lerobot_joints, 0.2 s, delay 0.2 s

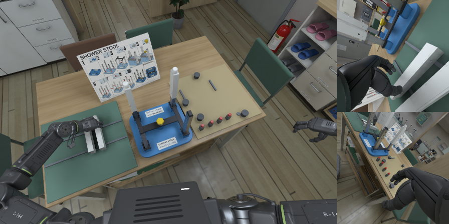R joints 15 126 -53 83 -7 65 83, 314 -586 1042, 0 0 -100, 74 67 -1, 52, tips 12 7 104, 20 72 106, 5 72 105, -9 34 56, -18 32 50. L joints 50 69 -67 93 102 -40 -72, 524 327 828, 33 11 -94, -29 96 1, 38, tips 13 -14 104, 20 -65 105, 5 -65 105, -8 -34 56, -18 -33 50. Torso joints 700. Base. Camera 131 -10 1683, 46 -6 -88, -10 -99 2
{"right_j1.pos": 15.1, "right_j2.pos": 125.7, "right_j3.pos": -53.3, "right_j4.pos": 83.1, "right_j5.pos": -7.4, "right_j6.pos": 65.0, "right_j7.pos": 83.0, "right_grip.pos": 65, "right_thumb_x.pos": 12.4, "right_thumb_y.pos": 7.0, "right_thumb_z.pos": 104.3, "right_index_x.pos": 20.4, "right_index_y.pos": 72.0, "right_index_z.pos": 105.5, "right_middle_x.pos": 5.5, "right_middle_y.pos": 71.6, "right_middle_z.pos": 105.2, "right_ring_x.pos": -8.6, "right_ring_y.pos": 33.9, "right_ring_z.pos": 55.5, "right_little_x.pos": -18.2, "right_little_y.pos": 32.3, "right_little_z.pos": 49.6, "left_j1.pos": 49.5, "left_j2.pos": 69.1, "left_j3.pos": -67.4, "left_j4.pos": 92.8, "left_j5.pos": 101.6, "left_j6.pos": -39.8, "left_j7.pos": -72.1, "left_grip.pos": 47, "left_thumb_x.pos": 12.6, "left_thumb_y.pos": -14.0, "left_thumb_z.pos": 104.1, "left_index_x.pos": 19.7, "left_index_y.pos": -64.7, "left_index_z.pos": 105.1, "left_middle_x.pos": 5.2, "left_middle_y.pos": -65.1, "left_middle_z.pos": 104.9, "left_ring_x.pos": -8.1, "left_ring_y.pos": -33.9, "left_ring_z.pos": 55.6, "left_little_x.pos": -18.0, "left_little_y.pos": -32.8, "left_little_z.pos": 50.2, "t1.pos": 699.8, "forward.pos": 0.0, "left.pos": 0.0, "turn_left.pos": 0.0}

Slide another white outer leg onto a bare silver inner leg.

{"right_j1.pos": 15.2, "right_j2.pos": 125.7, "right_j3.pos": -53.3, "right_j4.pos": 83.1, "right_j5.pos": -7.3, "right_j6.pos": 65.0, "right_j7.pos": 83.0, "right_grip.pos": 64, "right_thumb_x.pos": 12.6, "right_thumb_y.pos": 6.9, "right_thumb_z.pos": 104.2, "right_index_x.pos": 20.4, "right_index_y.pos": 71.9, "right_index_z.pos": 105.5, "right_middle_x.pos": 5.2, "right_middle_y.pos": 71.0, "right_middle_z.pos": 105.2, "right_ring_x.pos": -8.7, "right_ring_y.pos": 33.8, "right_ring_z.pos": 55.6, "right_little_x.pos": -17.6, "right_little_y.pos": 32.5, "right_little_z.pos": 49.1, "left_j1.pos": 45.3, "left_j2.pos": 66.0, "left_j3.pos": -67.5, "left_j4.pos": 88.3, "left_j5.pos": 103.4, "left_j6.pos": -36.5, "left_j7.pos": -77.6, "left_grip.pos": 37, "left_thumb_x.pos": 12.6, "left_thumb_y.pos": -18.0, "left_thumb_z.pos": 104.1, "left_index_x.pos": 19.7, "left_index_y.pos": -59.7, "left_index_z.pos": 105.1, "left_middle_x.pos": 5.2, "left_middle_y.pos": -61.1, "left_middle_z.pos": 104.9, "left_ring_x.pos": -8.1, "left_ring_y.pos": -33.9, "left_ring_z.pos": 55.7, "left_little_x.pos": -17.9, "left_little_y.pos": -32.9, "left_little_z.pos": 50.4, "t1.pos": 699.8, "forward.pos": 0.1, "left.pos": 0.0, "turn_left.pos": 0.0}
